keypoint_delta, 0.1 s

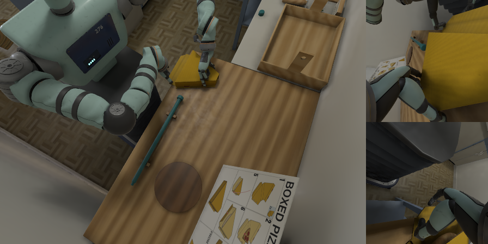R -111 734 504, 42 87 -26, -24 38 89, 69, tips 14 15 91, 13 64 91, 4 129 85. L 61 702 487, 35 92 -19, 45 1 89, 59, tips 12 11 102, 13 -86 105, 6 -36 62. Base. Camera 1548, -7 93 36, 100 8 0

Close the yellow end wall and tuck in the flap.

R508491489490520522493499521t500500500i500500500m500500500 L498509502494500485509501515t506496500i505512503m500499499 B500500500
